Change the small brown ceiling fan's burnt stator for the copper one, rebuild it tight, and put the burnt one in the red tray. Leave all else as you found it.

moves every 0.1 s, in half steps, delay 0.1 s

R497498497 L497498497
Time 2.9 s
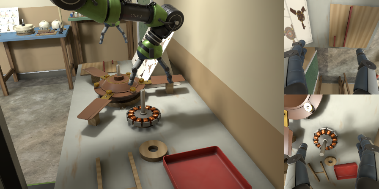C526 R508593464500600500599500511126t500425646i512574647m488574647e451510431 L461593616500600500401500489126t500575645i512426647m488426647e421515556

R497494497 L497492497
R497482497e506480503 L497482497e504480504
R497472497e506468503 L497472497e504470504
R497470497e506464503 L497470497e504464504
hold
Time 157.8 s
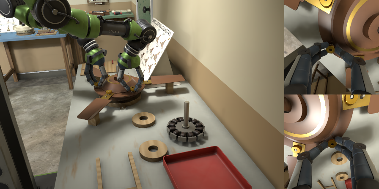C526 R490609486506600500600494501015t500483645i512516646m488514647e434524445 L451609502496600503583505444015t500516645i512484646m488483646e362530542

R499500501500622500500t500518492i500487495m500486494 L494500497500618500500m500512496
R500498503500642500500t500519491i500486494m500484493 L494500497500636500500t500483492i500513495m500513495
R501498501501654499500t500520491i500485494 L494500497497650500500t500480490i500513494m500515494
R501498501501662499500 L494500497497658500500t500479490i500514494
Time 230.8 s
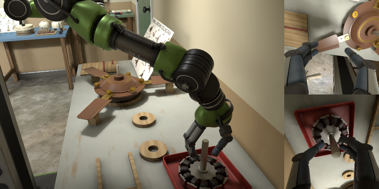C526 R540608377490599497402489483040t500471646i512528646m488528647e456511405 L456578544500600501522501402069t500544646i512458647m488457647e371531532

R497498500
hold
hold
R499480501t500491500i500508500m500509500
R499460501t500485500i500515500m500515500
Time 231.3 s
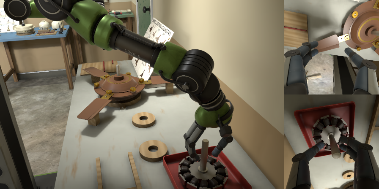C526 R540608377490599497402489483044t500469646i512530646m488529647e456511405 L456578544500600501522501402069t500544646i512458647m488457647e371531532

R499424501
R493396501i500508500
R470382503500500497500
R440386503502500496500
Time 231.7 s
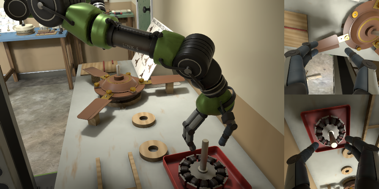C526 R539595377490599497402490483069t500456646i512542646m488542647e449517407 L456578544500600501522501402069t500544646i512458647m488457647e371531532

R405408506503498492500
R377430508505498490500
R361448509503498489500
R359458510503498489500
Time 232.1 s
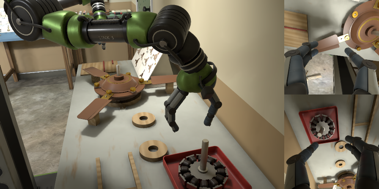C526 R524582378496600499402495482069t500456646i512543646m488543647e431526413 L456578544500600501522501402069t500544646i512458647m488457647e371531532

R382468508503498492500
R411478506502498493500
R446486504
R472494502501500499500
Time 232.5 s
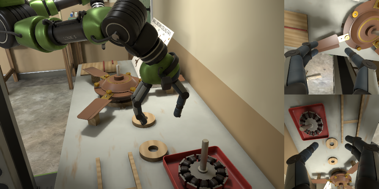C526 R508578379500600500402500481069t500456646i512543646m488543647e416530419 L455578545500600501522501402069t500544646i512458647m488457647e371531532

hold
hold
hold
hold
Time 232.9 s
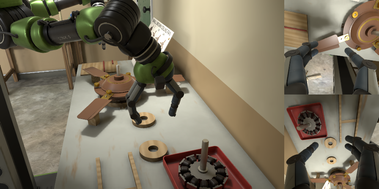C526 R507578379500600500402500481069t500456646i512543646m488543647e415530419 L456578544500600501522501402069t500544646i512458647m488457647e371531532

hold
hold
hold
hold
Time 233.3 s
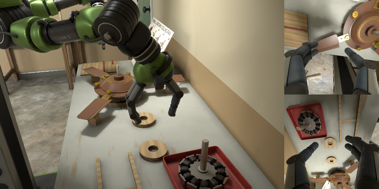C526 R507578379500600500402500481069t500456646i512543646m488543647e415530419 L456578545500600501522501402069t500544646i512458647m488457647e371531532

hold
hold
